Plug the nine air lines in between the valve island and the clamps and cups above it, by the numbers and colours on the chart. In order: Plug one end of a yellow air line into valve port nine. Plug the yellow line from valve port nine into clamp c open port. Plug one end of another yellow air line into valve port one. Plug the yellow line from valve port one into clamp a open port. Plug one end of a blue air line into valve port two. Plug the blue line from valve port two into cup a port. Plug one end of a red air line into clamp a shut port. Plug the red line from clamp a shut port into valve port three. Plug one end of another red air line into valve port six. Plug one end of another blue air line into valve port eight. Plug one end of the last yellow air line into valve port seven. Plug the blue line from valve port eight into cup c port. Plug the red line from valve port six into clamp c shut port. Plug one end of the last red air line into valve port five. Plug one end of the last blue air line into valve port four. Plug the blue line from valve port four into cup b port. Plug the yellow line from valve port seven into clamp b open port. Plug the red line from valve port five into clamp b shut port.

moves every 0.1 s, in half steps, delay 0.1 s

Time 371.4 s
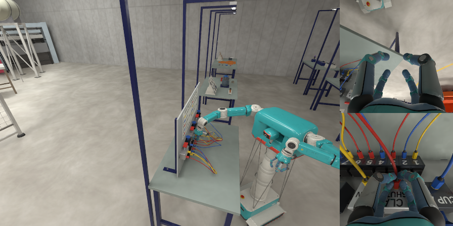C529 R560759579476597508413483454012t500492621i510500622m500517622r484500622e629709621 L683731459480598497582515445044t500528623i529500623m500471623r471500623e749681414

hold
hold
R508498497
Rt500526478i463500464m500460466r539500466
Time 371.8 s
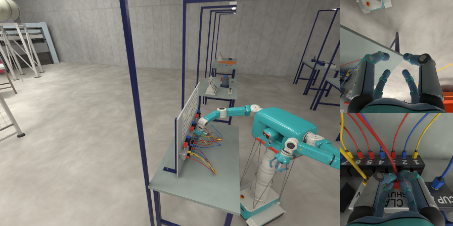C529 R561759579476597508413482454012t500492621i510500622m500517623r484500622e629709622 L683731459480598497582515445044t500528623i529500623m500471623r471500623e749681414

R505498498t500518486i472500477m500468477r531500477
Rt500500497i494500494m500488493r511500493
Rt500486502i513500501m500505500r494500500
Rt500483502i515500501m500508500r491500500
R505498498t500483502i516500501m500508501r491500501
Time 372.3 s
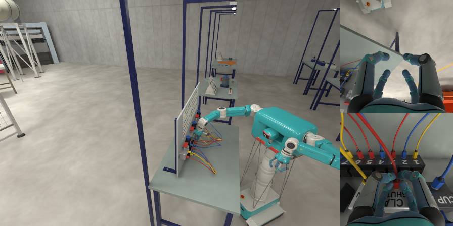C529 R560759579476597508413482454016t500489621i513500621m500518622r483500622e629709622 L683731459480598497582515445044t500528623i529500623m500471623r471500623e749681414

Rt500492501i509500501m500506501r492500501
Rt500496501i505500501m500505501
R507490499t500498500i503500500
R513482497i502500500
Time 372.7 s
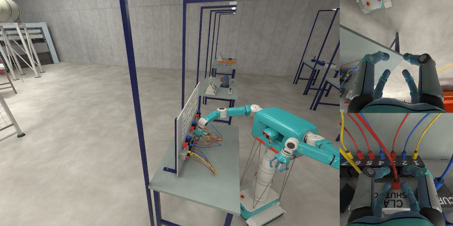C529 R561759579476597508413482454039t500473623i526500623m500526623r473500623e629709622 L683731459480598497582515445044t500528623i529500623m500471623r471500623e749681414

R523468494r499500500e499482515
R535454489
R554444483
R572440474
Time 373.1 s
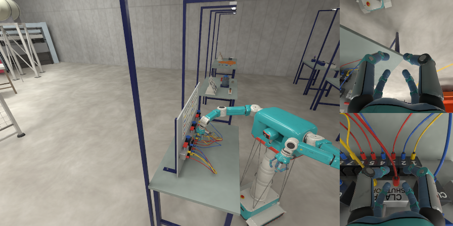C529 R567752577476597508413482454043t500472623i528500623m500528623r472500623e629705626 L683731459480598497582515445044t500528623i529500623m500471623r471500623e749681414

R594448470
R611462467
R619476469499500497500
R624484469e502494510
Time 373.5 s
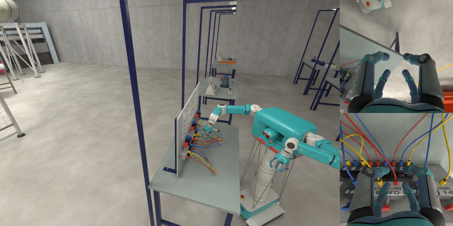C529 R584743571476597508413482454043t500472623i528500623m500528623r472500623e629703630 L683731459480598497582515445044t500528623i529500623m500471623r471500623e749681414

R623490471499500497500e501476507
R616492472499500497500e499460497
R587494480e500468491 Le500500500
R557494486e499484493
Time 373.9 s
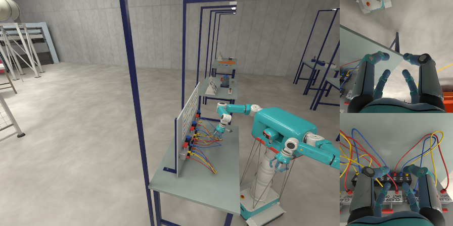C529 R610741564476597508413482454043t500472623i528500623m500528623r472500623e630698632 L683731459480598497582515445044t500528623i529500623m500471623r471500623e749681414

R528498494
R511496497
hold
hold
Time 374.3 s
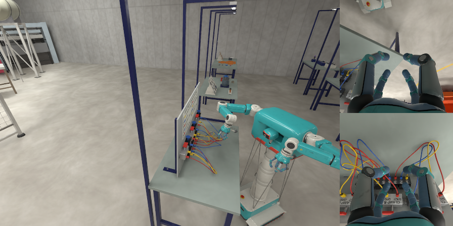C529 R617741563477597508413483454043t500472623i528500623m500528623r472500623e630696630 L683731459480598497582515445044t500528623i529500623m500471623r471500623e749682414

hold
hold
hold
hold
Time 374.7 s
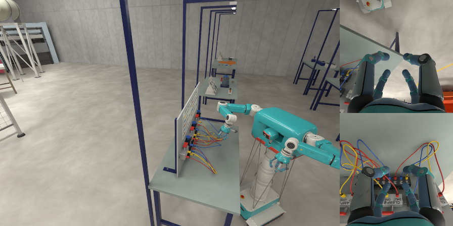C529 R617741562477597508413483454043t500472623i528500623m500528623r472500623e629696630 L683731459480598497582515445044t500528623i529500623m500471623r471500623e749682414

hold
hold
hold
hold
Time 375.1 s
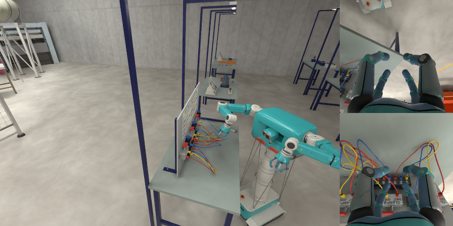C529 R617741562477597507413483454043t500472623i528500623m500528623r472500623e629696630 L683731459480598497582515445044t500528623i529500623m500471623r471500623e749682414

done
